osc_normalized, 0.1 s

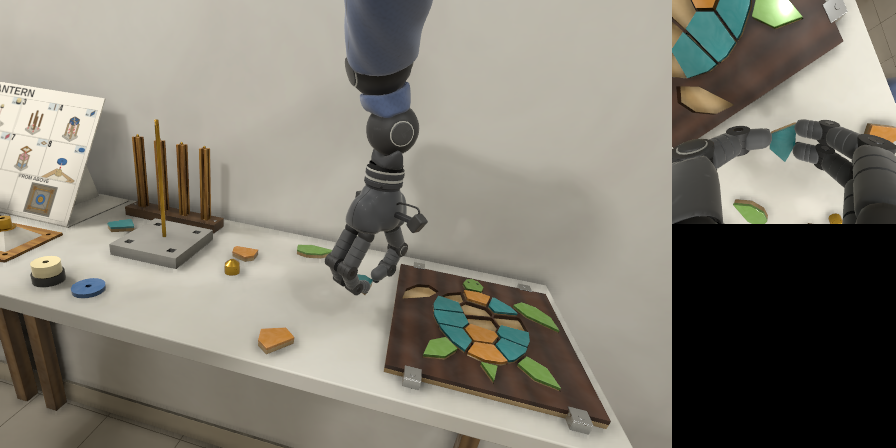R 469 -856 60, -1 0 -100, -58 82 1, 25, tips 0 -26 159, 15 22 160, -15 22 160. Base. Camera -91 -711 409, 91 -13 -39, -9 -99 11

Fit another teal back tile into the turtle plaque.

[0.019, -0.096, 0.001, -0.002, -0.003, -0.250, 0.87, 0.000, 0.000, 0.000, 0.000, 0.000, 0.000, 0.000, 0.000, 0.000, 0.000, 0.000, 0.000]
